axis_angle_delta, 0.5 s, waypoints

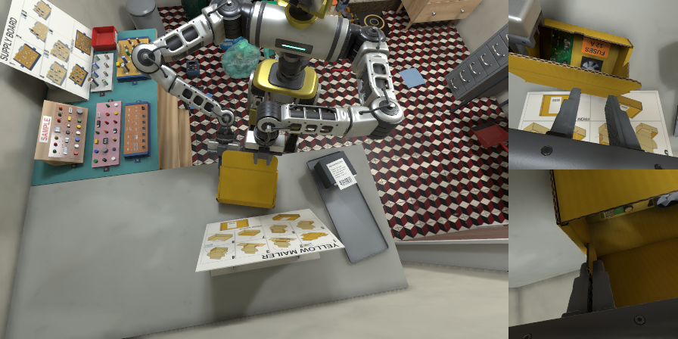R 488 -155 112, 79 9 -61, -10 100 2, 2. L 452 -16 236, 18 2 -98, -11 99 0, 31. Base. Camera 722 1 935, -32 -5 -95, -23 97 3

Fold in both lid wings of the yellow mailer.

right position: 0.0 0.0 0.0; rotation: 0.86 0.08 0.51 0.1; gripper: 1.7
left position: -0.2 -4.3 -1.1; rotation: -0.14 0.99 -0.01 10.4
base: 0.0 0.0 0.0
